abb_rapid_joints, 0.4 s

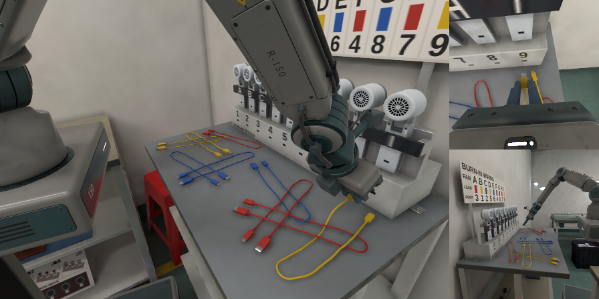R joints 47 56 29 101 13 1 -58, 653 -200 865, 56 10 -82, 18 -98 0, 15. Torso joints 583. Camera 310 -468 1173, 26 85 -46, 94 -32 -7
MoveAbsJ [47.1,56.2,29.4,100.6,12.8,1.0,-58.1], vmax, fine, tool0;
g_MoveTo 14.7;
Set_torso [582.6];

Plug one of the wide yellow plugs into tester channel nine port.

MoveAbsJ [43.8,58.4,27.5,96.2,13.2,2.0,-57.2], vmax, fine, tool0;
g_MoveTo 0.0;
